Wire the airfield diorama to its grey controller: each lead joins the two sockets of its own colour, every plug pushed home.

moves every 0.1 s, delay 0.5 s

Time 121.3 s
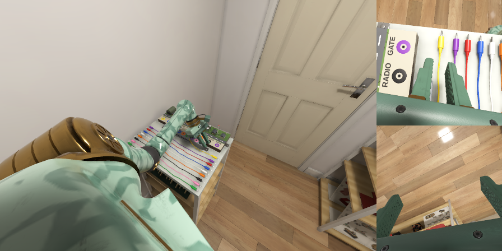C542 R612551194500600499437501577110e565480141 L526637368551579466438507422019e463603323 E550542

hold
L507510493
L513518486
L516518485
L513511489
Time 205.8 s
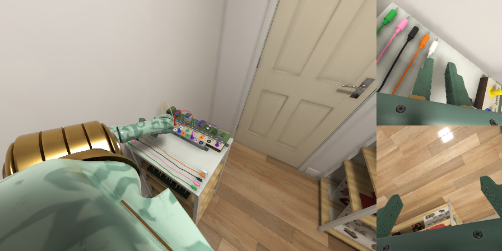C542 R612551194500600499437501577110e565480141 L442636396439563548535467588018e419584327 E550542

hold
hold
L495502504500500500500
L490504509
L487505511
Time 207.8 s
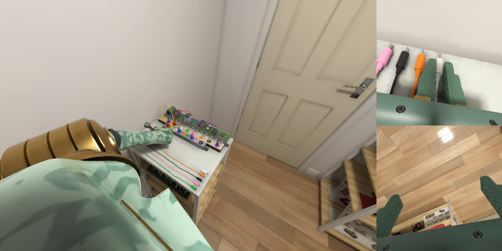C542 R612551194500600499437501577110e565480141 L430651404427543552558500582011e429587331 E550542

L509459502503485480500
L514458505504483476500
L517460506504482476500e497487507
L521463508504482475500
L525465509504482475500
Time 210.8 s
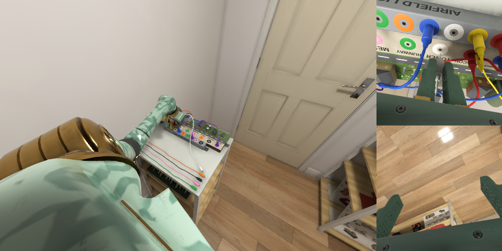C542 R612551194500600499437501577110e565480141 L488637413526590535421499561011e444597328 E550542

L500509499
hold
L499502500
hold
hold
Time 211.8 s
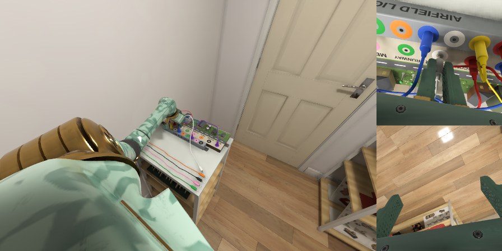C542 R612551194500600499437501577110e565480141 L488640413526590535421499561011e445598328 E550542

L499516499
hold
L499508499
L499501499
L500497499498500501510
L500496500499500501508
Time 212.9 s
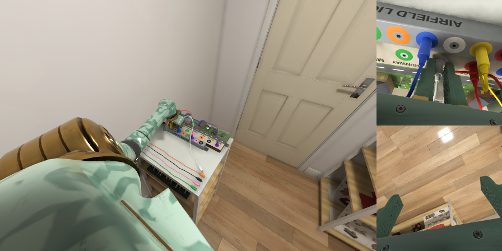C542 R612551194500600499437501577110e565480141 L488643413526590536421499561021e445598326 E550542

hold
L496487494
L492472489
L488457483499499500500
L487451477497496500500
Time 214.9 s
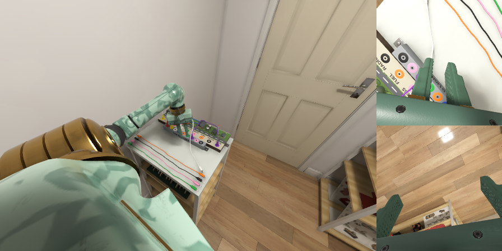C542 R612551194500600499437501577110e565480141 L497621369520596479402519494019e432586334 E550542

L514532484477492501500
L508527491483494501500
L504521495490496501500
L501512498495498500500
hold
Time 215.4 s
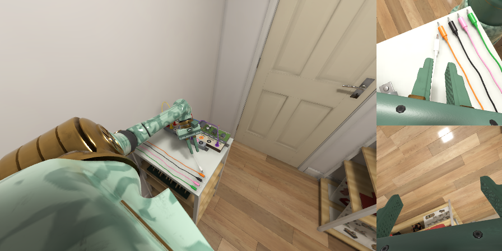C542 R612551194500600499437501577110e565480141 L510634353530576442407510465019e442591333 E550542

hold
hold
L503501494
L506504488
L507506485
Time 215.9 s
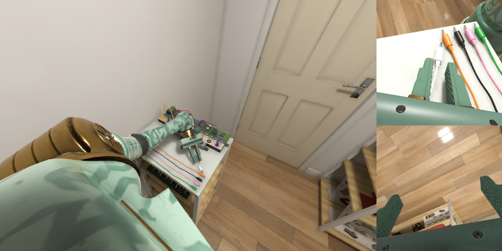C542 R612551194500600499437501577110e565480141 L513645350534561429410499456019e452595332 E550542

L506506486
L504506490e501508491
L503507493e503507492
L501507496e503504495
L500505499
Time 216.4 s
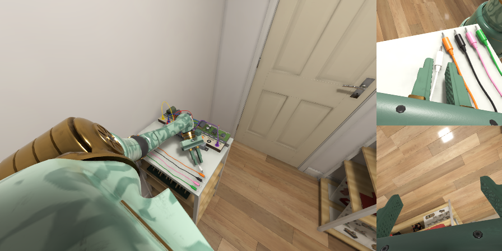C542 R612551194500600499437501577110e565480141 L514647347534561429410500456019e452596331 E550542

hold
hold
L500500500501500500481
hold
L500500500
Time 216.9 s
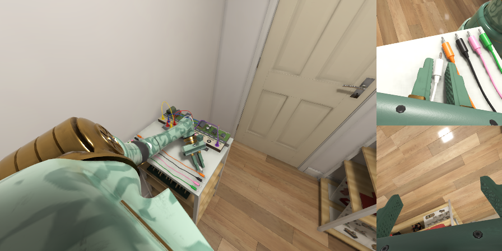C542 R612551194500600499437501577110e565480141 L516650343534561429410499456019e453599327 E550542

hold
hold
hold
L500484504501500499500
L501467509504500498500
L503452518511502494500
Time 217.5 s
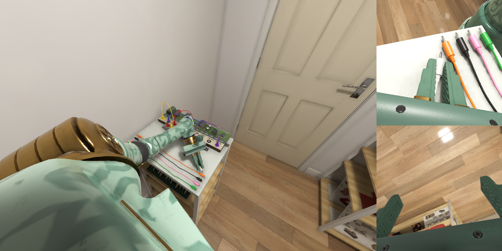C542 R612551194500600499437501577110e565480141 L516650343534562429410500456011e453600327 E550542

L507445525516503491500e487485513
L512442533520504489500e496484515
L516444540521503490500e505483518
L518448546522503490500e514481520
L518452550522502491500e520481520
L517456554522502493500e525480519
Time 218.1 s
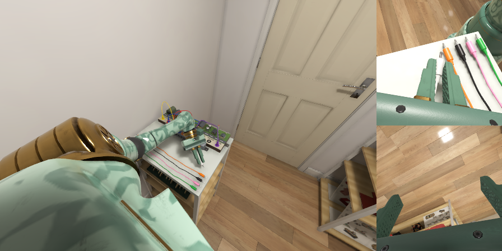C542 R612551194500600499437501577110e565480141 L517639346536566434410507458011e448596330 E550542

L516459558523502495500e530479519
L512462562523502496500e532477517
L507465564523502497500e533475516
L500470566523503499500
L493474568523504501500
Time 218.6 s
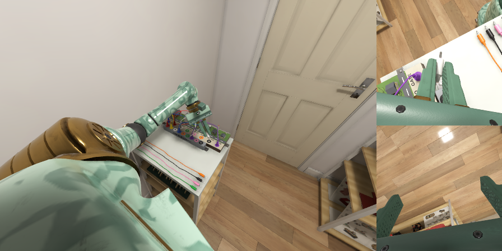C542 R612551194500600499437501577110e565480141 L524611367546579459411536471011e451587339 E550542

L485479569522504503500
L477484567522504504500
L466493562522505505500
L456502554522506506500
L452514531520506507500
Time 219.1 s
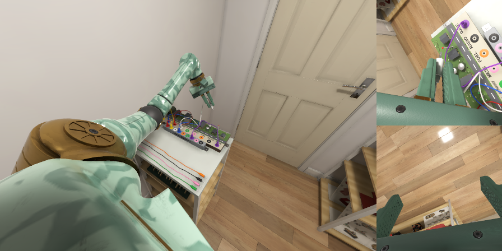C542 R612551194500600499437501577110e565480141 L529592399550586489414550493011e467574348 E550542

L453524506518506507500
L456531487516507507500
L462532475514509507500e445551473
L467535467514510508500e451549465
L469541462515510509500e452547457
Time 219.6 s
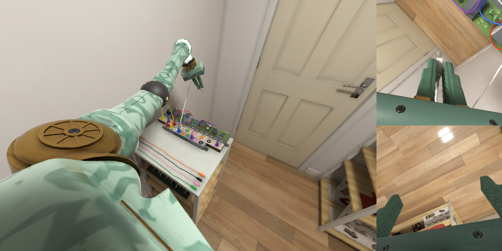C542 R612551194500600499437501577110e564480141 L516586431545587517411542519011e471555354 E550542

L469546460515511509500e454542450
L470550462514511508500e463538447
L474552467512510507500e473532448
L481550475507506505500e485525458
L488545482
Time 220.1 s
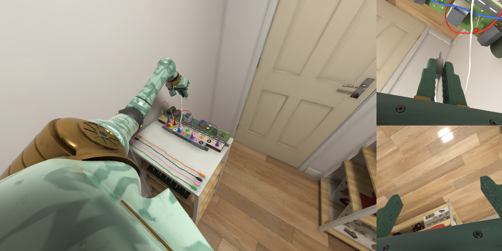C542 R612551194500600499437501577110e565480141 L495599426538584538411522540011e446579344 E550542

L493536490
L497526495
L499513498
hold
hold
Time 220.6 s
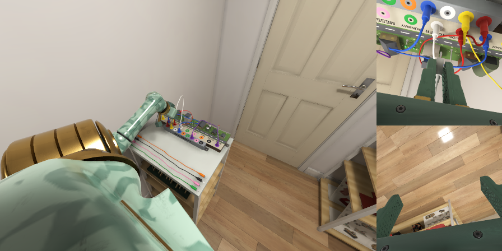C542 R612551194500600499437501577110e565480141 L482624409535578551418499557011e428597319 E550542

hold
hold
hold
hold
hold
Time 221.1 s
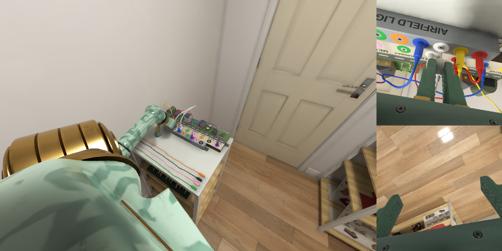C542 R612551194500600499437501577110e565480141 L480635406534579551418499557011e428600314 E550542

L500502500
L501505500
L501508500
L500508500
L499505500
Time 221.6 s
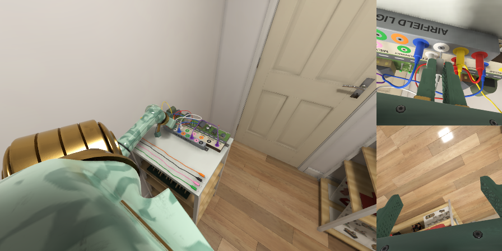C542 R612551194500600499437501577110e565480141 L480635406534579551418499557011e428600314 E550542

hold
hold
hold
L500506499
L500510499
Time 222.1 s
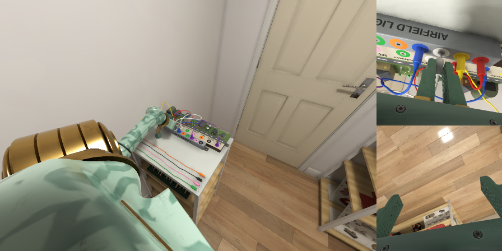C542 R612551194500600499437501577110e565480141 L480638406535579551418499557011e429601313 E550542

L499514499
L499517499
L499517499
L499511499
L499505499
L500498499497500502510
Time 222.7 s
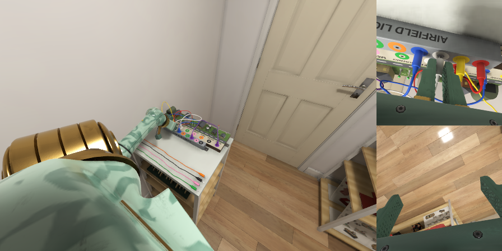C542 R612551194500600499437501577110e565480141 L480639407535578552418498557011e429602313 E550542

L500497500498500501507
L500496500
hold
hold
hold
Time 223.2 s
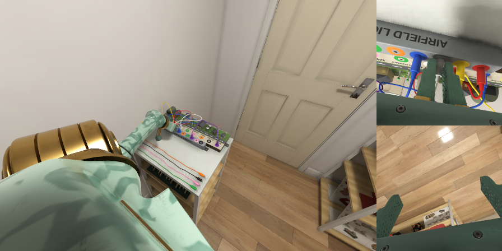C542 R612551194500600499437501577110e565480141 L480641407535577553418499557011e429602313 E550542

L495489493
L490477484499499500500e487498490
L487468477497495501500
L489468474493490501500
L495474472488483501500
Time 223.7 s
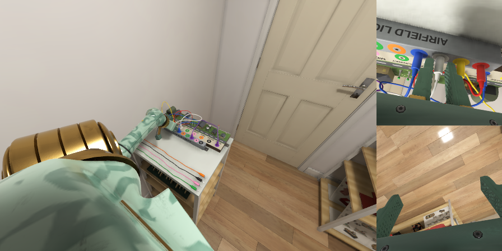C542 R612551194500600499437501577110e565480141 L480640406535578551418499557018e429601313 E550542

L502482471485478501500
L509489470484476500500
L514495470484475498500
L517499470484475497500
L518501470484476496500
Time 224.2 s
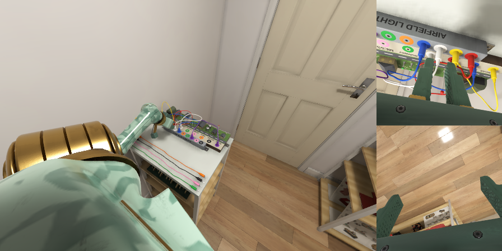C542 R612551194500600499437501577110e565480141 L476629398531581550414501551018e424600309 E550542

L519503469483477494500
L519505469483477492500
L520506469482478491500e506502502
L520506469481480490500e504502500
L520507469480482488500e501503496
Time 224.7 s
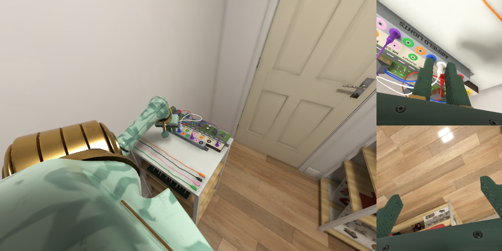C542 R612551194500600499437501577110e565480141 L480624383515592535401512511018e427600313 E550542

L519507470480483487500e500505492
L519508471479484486500e501507488
L519509472479486486500e503509485
L519511473478488485500e506511482
L518513474477490485500e508512481
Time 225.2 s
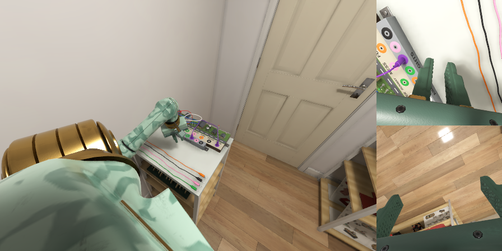C542 R612551194500600499437501577110e565480141 L490627367519598511408522467018e431601315 E550542

L518515476476491486500e509511482
L517517477476492486500e511510484
L516519480475493487500e513510487
L514520484476494488500e514508491
L512519488481496491500e514506495
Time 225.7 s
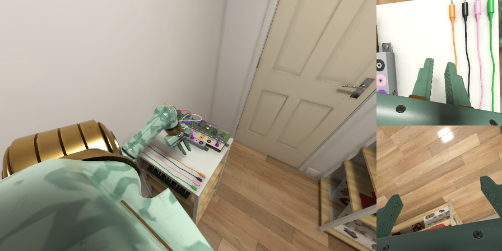C542 R612551194500600499437501577110e565480141 L500631352542589483427523436018e432605309 E550542

L508517492487497494500
L504510496494499497500
L501503498498500499500
L500500500
hold
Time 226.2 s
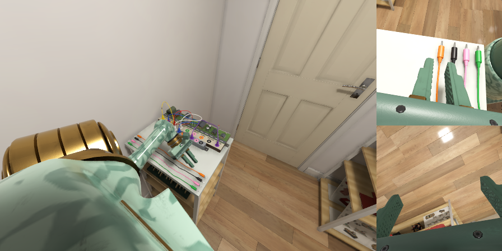C542 R612551194500600499437501577110e565480141 L508640341565563457441506420018e438610301 E550542

L501500500
L504502497
L509505494
L512506492
L512507491
L509507493
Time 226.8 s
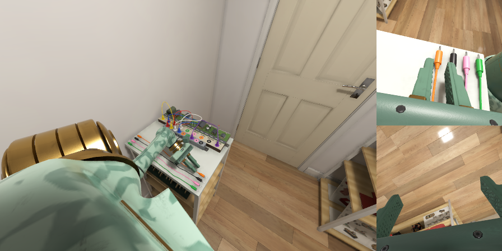C542 R612551194500600499437501577110e565480141 L511645339569553451443500418018e441611301 E550542

L505507496
L502506498
L500505499e505502497
hold
L500501500
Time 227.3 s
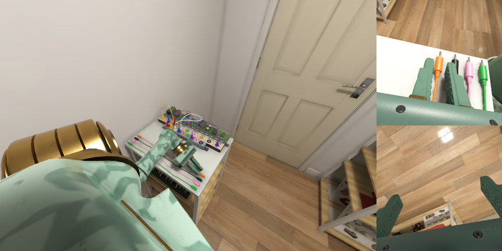C542 R612551194500600499437501577110e565480141 L515648336569553451443500418018e444613299 E550542

hold
L500501500500500500483
hold
hold
hold
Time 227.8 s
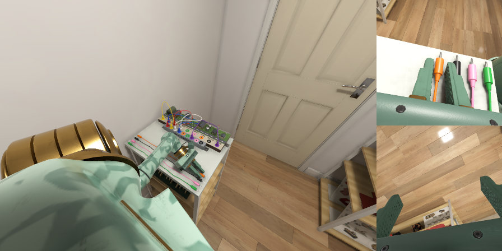C542 R612551194500600499437501577110e565480141 L517650335569553451443500418018e447613297 E550542

hold
hold
L499488502503502501500
L498475504506505501500
L497467507513510502500e488493516
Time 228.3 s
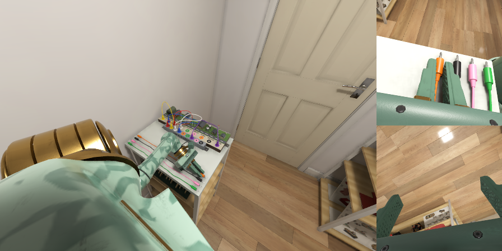C542 R612551194500600499437501577110e565480141 L517650335570553451443500418011e447614297 E550542

L496467509519515502500e491492520
L498469514523518502500e494489525
L499471517523519502500e497487529
L499474522523518502500e501487530
L500477525523518502500e504487528
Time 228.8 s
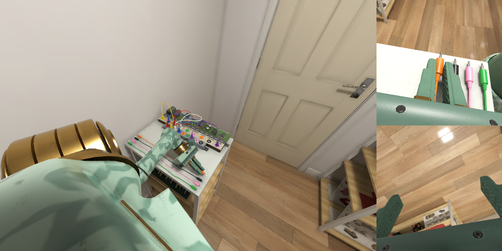C542 R612551194500600499437501577110e565480141 L516644336567557452439504421011e444613299 E550542

L501480527523518502500e507488526
L502483529523518502500e511489523
L502487531524518502500e514492519
L502489533524518502500e516494514
L502491533524517502500e519498509
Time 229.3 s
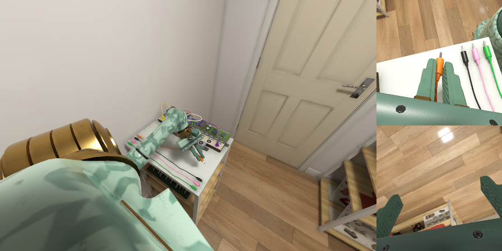C542 R612551194500600499437501577110e565480141 L515629345550577461418528451011e442607312 E550542

L503492534523517502500
L503495534523518503500e514498506
L503497535524518503500e512499503
L502501535524518502500
L503505534524518502500
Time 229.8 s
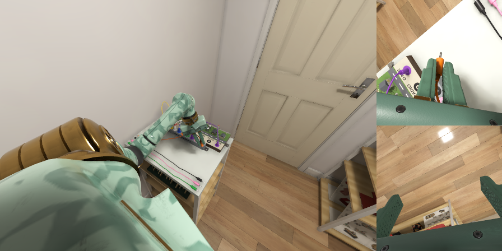C542 R612551194500600499437501577110e565480141 L516622360537591483407537494011e448602323 E550542

L503513531524518502500
L503520528524517502500
L501527522523517501500
L501530515521515501500
L500529508514510501500
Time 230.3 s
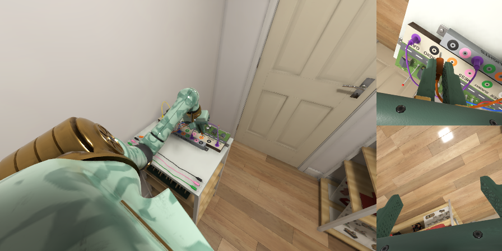C542 R612551194500600499437501577110e565480141 L518620378533594511411526538011e456602325 E550542

L500524504
L500514501
hold
L500501499
hold
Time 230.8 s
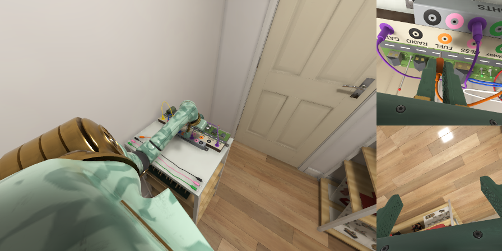C542 R612551194500600499437501577110e565480141 L519632390536586537427502568011e453605320 E550542

hold
L500502500
L500505499
L500508499
L500509499
L500506500
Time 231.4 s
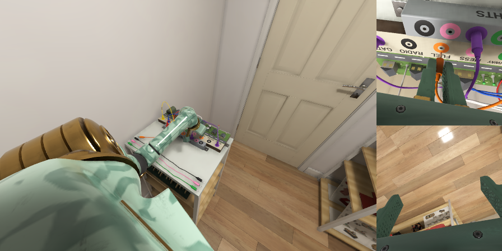C542 R612551194500600499437501577110e565480141 L519637391537585538428500569011e451606318 E550542

hold
hold
L500505499
L499509499
L499514499
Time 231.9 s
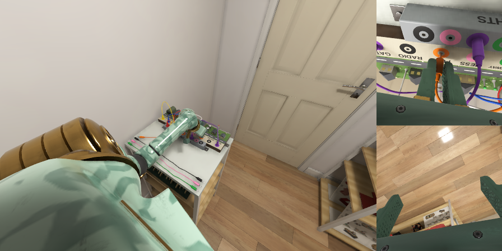C542 R612551194500600499437501577110e565480141 L520640391537585539427500569011e451606317 E550542

L499516498499500500500
L499514498
L499511498
L499505499
L500499499497500502510
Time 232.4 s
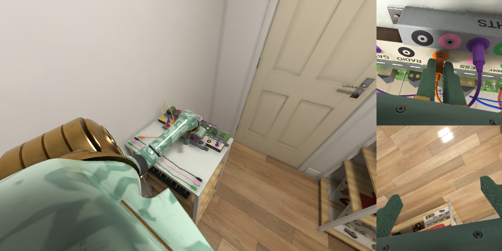C542 R612551194500600499437501577110e565480141 L520641391537584539427500569011e451607316 E550542

L500497499498500502508
hold
hold
L500499500
hold
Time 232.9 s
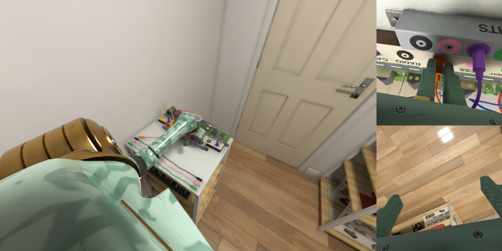C542 R612551194500600499437501577110e565480141 L519643391538584540427501569011e451607316 E550542

hold
hold
L494487494
L488473488
L481460483500501500500
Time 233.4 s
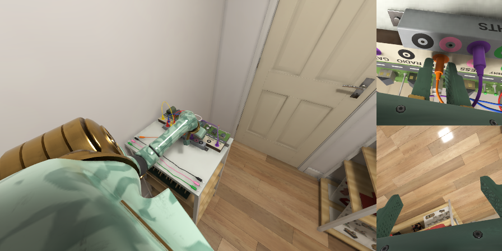C542 R612551194500600499437501577110e565480141 L520642391537585538427501569019e451607317 E550542

L476453480499502502500
L469454482496508509500
L464461486494515516500
L457473494493518521500e475468531
L450485501493518523500e473465528
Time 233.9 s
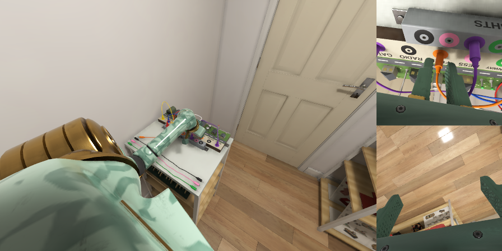C542 R612551194500600499437501577110e565480141 L517637388537585538427500569019e449606316 E550542

L446496506493517523500e474467522
L445504509493517524500e477470517
L446510511493516525500e484474514
L447513513493514526500e489479511
L448515513494512526500e491478511
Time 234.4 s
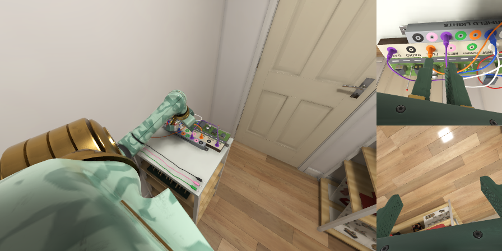C542 R612551194500600499437501577110e565480141 L501617381525593528441492580019e436597324 E550542

L450517512494511526500e493479511
L451519512493510527500e500488509
L453522512493508527500e509501506
L457525512493507527500
L461529511493507527500
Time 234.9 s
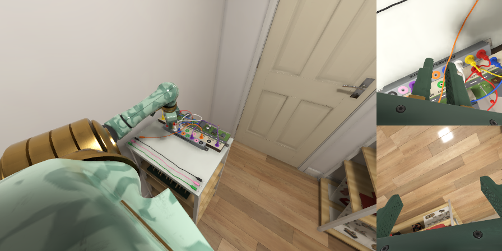C542 R612551194500600499437501577110e565480141 L474619386490598514472484595019e426583332 E550542

L469532509493506525500
L478532506493505522500
L488527504495503516500
L496520502497502510500
L500512501
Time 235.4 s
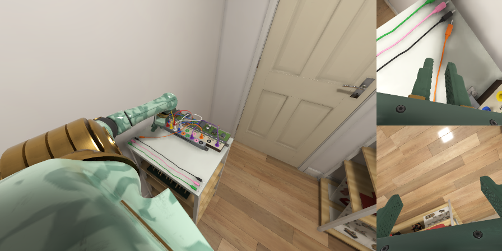C542 R612551194500600499437501577110e565480141 L449630392447585507495488599019e428580336 E550542

L501505500500501501500
hold
hold
hold
hold
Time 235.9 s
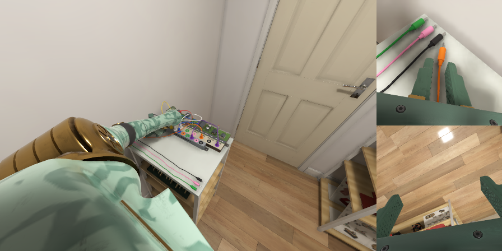C542 R612551194500600499437501577110e564480141 L438645395422563503504500600019e442586337 E550542

L491501502
L481503504500501500500
L478506504
L482507502
L489507500
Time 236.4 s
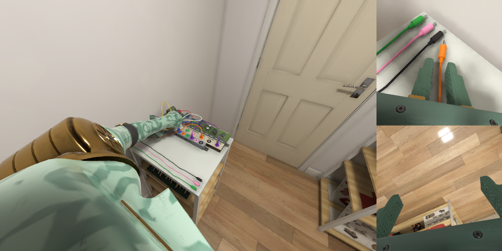C542 R612551194500600499437501577110e565480141 L438646396421562504505500600019e443587337 E550542

L494506500
L497506500
L499505500
hold
hold
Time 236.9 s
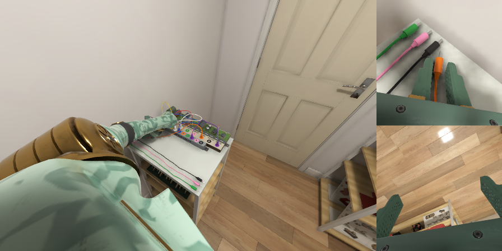C542 R612551194500600499437501577110e565480141 L430649397421562504506500600019e440586337 E550542

hold
L500501500500500500482
hold
hold
L500501499
hold
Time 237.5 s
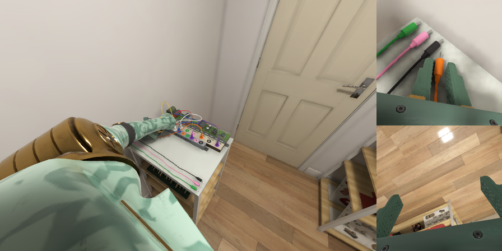C542 R612551194500600499437501577110e565480141 L429651397421562505506500600018e441586338 E550542

hold
L503486500501500498500
L508470503502500495500
L515455509504500489500
L522449515507499483500
L530447522508499479500
L536450528508499478500
L541455532507499478500
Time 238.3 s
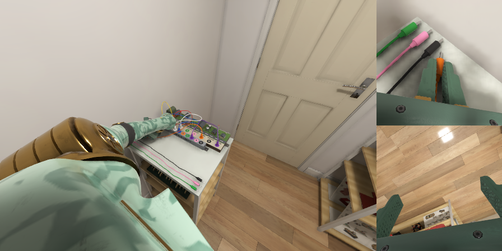C542 R612551194500600499437501577110e565480141 L430649397422562505506499600010e439585337 E550542

L544459534507499477500
L547462535506498477500
L550464535506497478500
L554467533505495478500
L557469531505494479500
